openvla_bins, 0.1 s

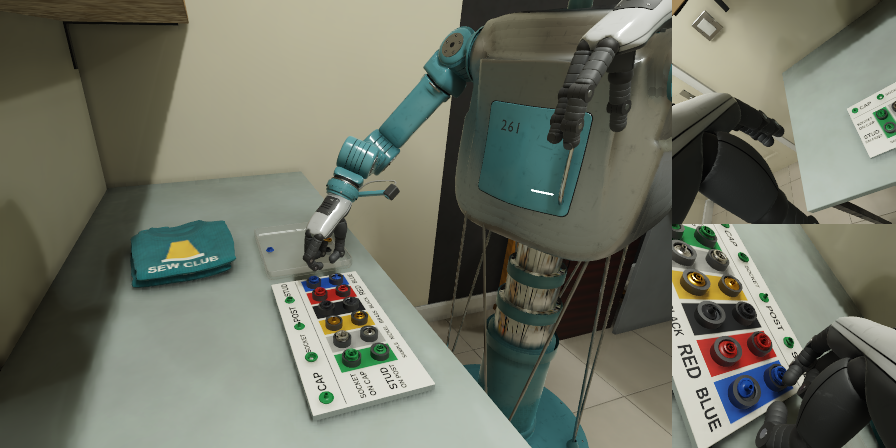R -21 83 783, -3 92 38, -66 27 -70, 10, tips 17 29 106, 17 65 108, 7 43 74. L 272 -103 430, 0 91 41, 83 -22 51, 96, tips 15 12 123, 21 -106 124, 4 -106 125. Base. Camera 429, 0 -91 -41

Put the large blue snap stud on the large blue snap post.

119 125 135 128 116 122 27 128 128 128 128 128 128 128 128 128 128 128 128 128 128 128 255 128 128 128 128 128 128 128 128 128 128 128 128
